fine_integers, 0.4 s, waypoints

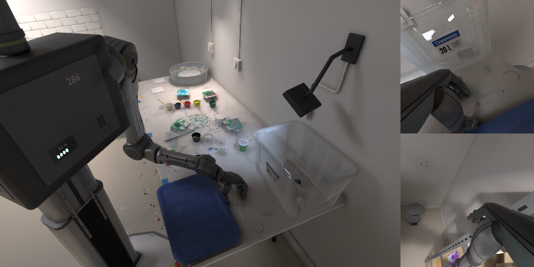R 448 -409 684, 0 0 -100, 100 0 0, 114, tips 18 -13 147, 25 124 148, 5 125 149, -15 125 145, -33 123 122. L 457 353 21, 15 -14 -98, -71 -71 -1, 57, tips 18 -19 148, 25 -93 149, 5 -94 149, -15 -94 145, -33 -96 130. Camera 624 -282 903, -36 71 -60, 91 41 -7
44767,-40922,68373,-22203,-22185,26,11420,1774,-1266,14698,2509,12408,14843,470,12465,14913,-1493,12508,14473,-3316,12297,12237,45743,35333,2051,28208,-11681,3008,5678,1812,-1900,14773,2495,-9339,14911,476,-9379,14902,-1511,-9447,14504,-3309,-9634,12980

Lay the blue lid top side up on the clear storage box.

44818,-40886,68374,-22211,-22195,21,11420,1773,-1263,14699,2510,12406,14843,469,12464,14914,-1494,12507,14473,-3338,12296,12239,41016,31992,2016,28143,-11639,2975,5869,1719,-1664,14871,2492,-9369,14887,474,-9368,14909,-1511,-9445,14404,-3303,-9618,12982
